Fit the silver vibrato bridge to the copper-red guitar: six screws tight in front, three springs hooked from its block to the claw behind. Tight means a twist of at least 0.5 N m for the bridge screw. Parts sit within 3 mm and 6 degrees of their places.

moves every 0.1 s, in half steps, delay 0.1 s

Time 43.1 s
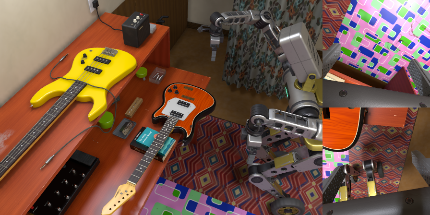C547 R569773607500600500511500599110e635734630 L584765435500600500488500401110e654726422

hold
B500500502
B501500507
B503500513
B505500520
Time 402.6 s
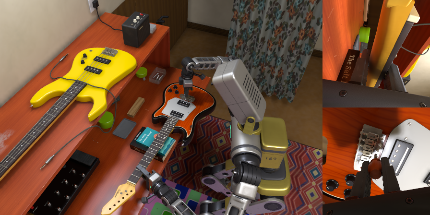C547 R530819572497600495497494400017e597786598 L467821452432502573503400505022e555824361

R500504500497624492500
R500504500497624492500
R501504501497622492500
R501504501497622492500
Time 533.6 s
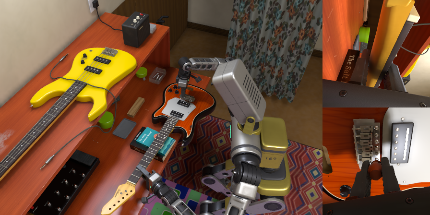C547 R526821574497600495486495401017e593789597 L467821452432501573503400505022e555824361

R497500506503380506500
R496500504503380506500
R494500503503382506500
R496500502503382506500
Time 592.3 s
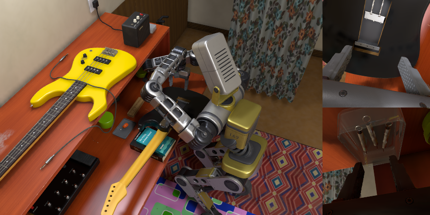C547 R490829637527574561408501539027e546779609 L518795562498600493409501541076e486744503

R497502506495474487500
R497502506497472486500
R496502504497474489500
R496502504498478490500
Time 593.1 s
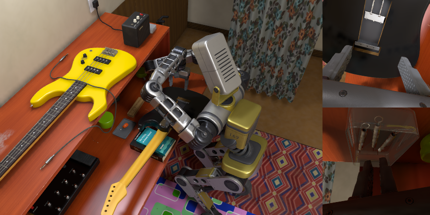C547 R489832639519574565402516511012e549779611 L519795562498600493409501541076e486744502

R500526500
R500522500
R500518500
R500514500
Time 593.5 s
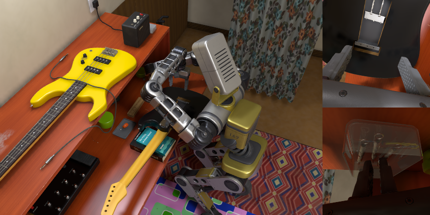C547 R489837639519574565402515511012e549782611 L518795562498600493409501541076e486744503

R500514500
hold
hold
hold
R500504500499502499500
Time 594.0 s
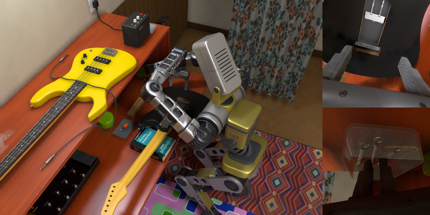C547 R489838639518573566402515511012e548783611 L519795562498600493409501541076e486744503

R500496500499508501500
R503494500499518501500
R503492500500528500500
R503496497499532499500
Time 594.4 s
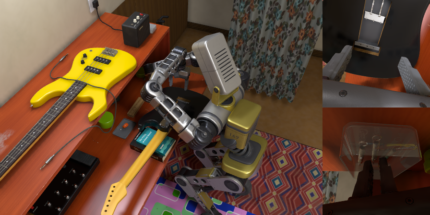C547 R489837639522574564403514518012e547783609 L518795562498600493409501541076e486744503

R503498497499530499500
R504502498500520500500
R501506499
R500510500
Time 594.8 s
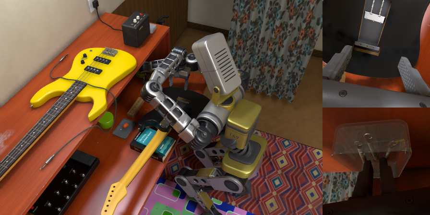C547 R489837639536574557408515537012e541784602 L518795562498600493409501541076e486744503

R499510501
R500508500
R500506500
hold
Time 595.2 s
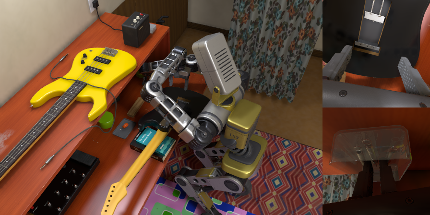C547 R489839639536574557409515538012e541785602 L519795562498600493409501541076e486744503

hold
hold
R500506500
hold
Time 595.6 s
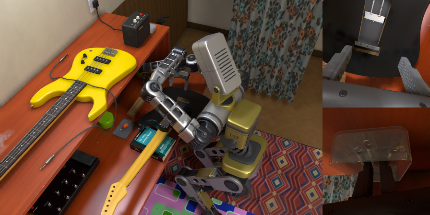C547 R489839639536574558409515538012e540785602 L519795562498600493409501541076e486744503

hold
R500504500
hold
hold
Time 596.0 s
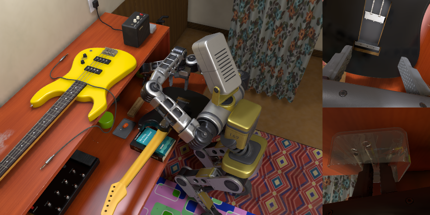C547 R489839639536574558409515538012e540786602 L519795562498600493409501541076e486744503

R500504500499500499488 L497500503504492498460
L493498505510482495460
L489498509515472492460
L486498512518466489480
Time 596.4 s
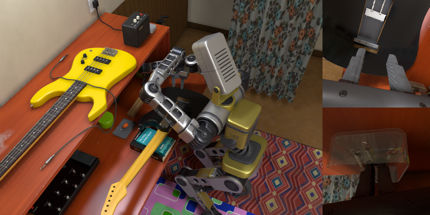C547 R489839639536573557409515538007e540786601 L518794563501600498406501533022e484744501

R501498501 L485496511519462488500
R500492500 L485496511519462485500
R500478500 L486496512518462484500e477504463
R501468499 L486494512518462484500e481502464
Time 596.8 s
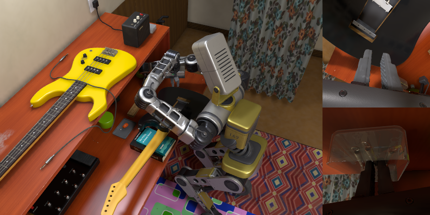C547 R489839639536574557409516538007e540785602 L515794565508599512401507509016e479746494

R513460498 L489494509515466484500e482504467
R525458496 L488496508512470484500
R553470492e553468554 L488496508512470484500e491506486
R580488487500500500500e574462565 L488496508513470482500
